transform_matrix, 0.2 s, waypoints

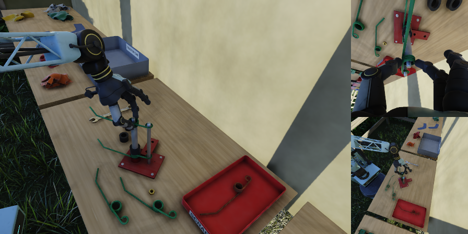R 614 274 228, 41 -14 -90, 48 87 8, 31, tips 0 -30 175, 30 94 176, 0 24 176, -30 94 176. Base. Camera 535 -294 716, 30 71 -64, 94 -33 9
matrix: -0.776 0.480 0.410 0.614 0.466 0.874 -0.141 0.274 -0.425 0.082 -0.901 0.228; gripper: 0.031; thumb: 0.000 -0.030 0.175; index: 0.030 0.094 0.176; middle: 0.000 0.024 0.176; ring: -0.030 0.094 0.176
base: 0.000 0.000 0.000

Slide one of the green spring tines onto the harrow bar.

matrix: -0.776 0.480 0.409 0.614 0.466 0.874 -0.140 0.273 -0.425 0.082 -0.902 0.207; gripper: 0.016; thumb: 0.000 -0.009 0.167; middle: 0.000 -0.008 0.162
